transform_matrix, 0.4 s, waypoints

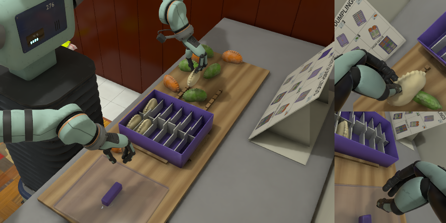R 518 -181 127, 0 0 -100, 62 78 0, 15, tips 13 26 105, 18 53 106, 3 53 105. L 512 247 161, 0 0 -100, -100 -6 0, 2, tips 13 -32 104, 18 -46 105, 4 -47 105. Base. Camera 928 -603 842, -38 62 -68, 85 53 1
right matrix: -0.781 0.625 -0.002 0.518 0.625 0.781 0.002 -0.181 0.003 0.001 -1.000 0.127; gripper: 0.015; thumb: 0.013 0.026 0.105; index: 0.018 0.053 0.106; middle: 0.003 0.053 0.105
left matrix: 0.057 -0.998 0.000 0.512 -0.998 -0.057 0.003 0.247 -0.003 0.000 -1.000 0.161; gripper: 0.002; thumb: 0.013 -0.032 0.104; index: 0.018 -0.046 0.105; middle: 0.004 -0.047 0.105
base: 0.000 0.000 0.000

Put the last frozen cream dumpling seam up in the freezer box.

right matrix: -0.781 0.625 -0.002 0.518 0.625 0.781 0.003 -0.180 0.003 0.001 -1.000 0.127; thumb: 0.012 0.025 0.105; middle: 0.003 0.052 0.105
left matrix: 0.095 -0.995 -0.001 0.478 -0.995 -0.095 -0.006 0.155 0.006 0.002 -1.000 0.156; gripper: 0.000; thumb: 0.013 -0.035 0.103; index: 0.018 -0.045 0.105; middle: 0.004 -0.046 0.105
base: 0.001 -0.001 -0.001
